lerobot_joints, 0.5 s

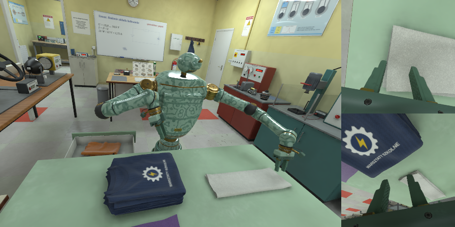R joints 62 57 -39 138 -137 108 154, 419 -185 1020, 34 36 -87, -85 52 -12, 33. L joints 75 60 -75 54 -110 74 -33, 579 545 842, 27 -8 -96, -6 -100 7, 43. Torso joints 290. Base. Camera 1074 -376 1459, -87 28 -41, 25 96 13
{"right_j1.pos": 61.8, "right_j2.pos": 57.4, "right_j3.pos": -39.1, "right_j4.pos": 137.7, "right_j5.pos": -137.0, "right_j6.pos": 107.9, "right_j7.pos": 153.9, "right_grip.pos": 30, "left_j1.pos": 75.4, "left_j2.pos": 60.1, "left_j3.pos": -75.0, "left_j4.pos": 53.9, "left_j5.pos": -109.5, "left_j6.pos": 74.5, "left_j7.pos": -33.1, "left_grip.pos": 39, "t1.pos": 289.6, "forward.pos": 0.0, "left.pos": 0.0, "turn_left.pos": 0.0}

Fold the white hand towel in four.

{"right_j1.pos": 61.9, "right_j2.pos": 57.4, "right_j3.pos": -39.1, "right_j4.pos": 137.7, "right_j5.pos": -137.0, "right_j6.pos": 107.9, "right_j7.pos": 153.9, "right_grip.pos": 30, "left_j1.pos": 71.1, "left_j2.pos": 58.0, "left_j3.pos": -73.9, "left_j4.pos": 48.6, "left_j5.pos": -106.7, "left_j6.pos": 70.5, "left_j7.pos": -33.3, "left_grip.pos": 39, "t1.pos": 289.6, "forward.pos": 0.0, "left.pos": -0.1, "turn_left.pos": 0.0}
